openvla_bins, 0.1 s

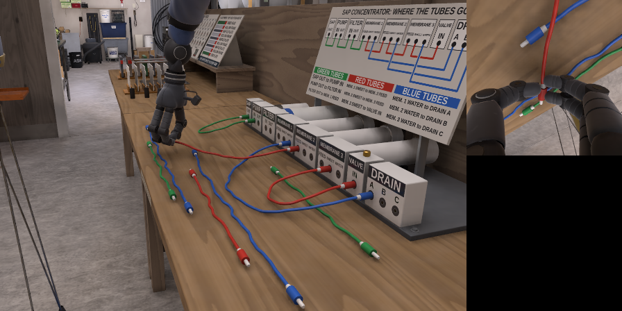R -192 -38 1217, -15 94 29, -40 21 -89, 4, tips 0 -17 159, 15 8 161, -15 12 160. Base. Camera 391, 0 -95 -32

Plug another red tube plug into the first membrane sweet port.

128 128 128 128 128 128 0 128 128 128 128 128 128 128 128 128 128 128 128
